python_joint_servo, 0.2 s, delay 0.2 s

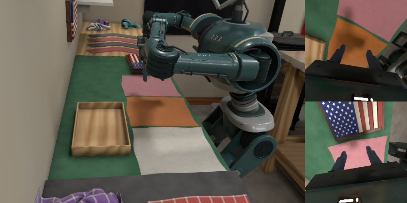R joints 71 87 -61 135 -84 98 -43, 297 -331 85, 0 -1 -100, -100 -1 0, 60. L joints 93 9 -81 110 96 -98 23, 318 -34 111, 1 1 -100, -98 -19 -1, 65. Torso joints 319. Base. Camera 538 1061 535, -18 -89 -43, -98 16 8
right.servo_j([1.235, 1.523, -1.071, 2.358, -1.468, 1.703, -0.742])
right.gripper.move(0.060)
left.servo_j([1.629, 0.161, -1.411, 1.928, 1.678, -1.716, 0.403])
left.gripper.move(0.065)
torso.move(0.319)
base.move(0.000, 0.000, 0.000)

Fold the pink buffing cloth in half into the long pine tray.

right.servo_j([1.182, 1.473, -1.108, 2.385, -1.543, 1.654, -0.675])
left.servo_j([1.598, -0.076, -1.463, 1.742, 1.607, -1.673, 0.280])
left.gripper.move(0.062)
